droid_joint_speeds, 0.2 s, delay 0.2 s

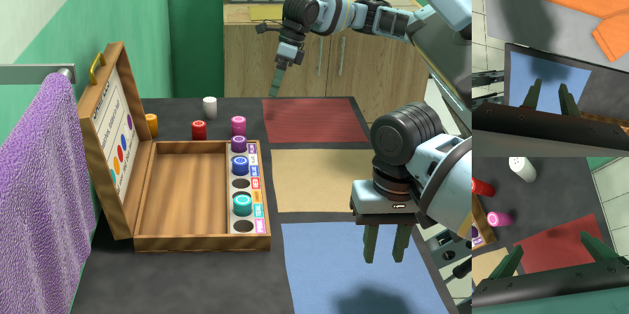R joints 92 73 -47 121 83 -86 54, 488 -342 83, 29 16 -94, -14 -97 -21, 110. L joints 122 78 -70 129 -79 104 -37, 383 355 123, 0 0 -100, 100 1 0, 34. Torso joints 291. Base. Camera 623 975 680, -2 -85 -53, -100 2 0

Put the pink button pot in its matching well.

[0.54, -0.35, -0.53, 0.04, -0.28, -0.02, 0.15, 0.00, 0.00, 0.00, 0.00, 0.00, 0.00, 0.00, 0.00, 0.69, -0.002, 0.000, 0.000, 0.00]
